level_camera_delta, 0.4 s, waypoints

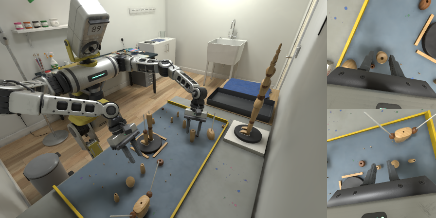R -117 500 419, 41 87 -29, -58 0 -81, 30. L 147 569 635, -12 94 -32, -93 0 36, 44. Base. Camera 643, -1 55 83, 100 2 0

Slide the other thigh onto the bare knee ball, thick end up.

R500500500 L500503498500499500460 B500500500
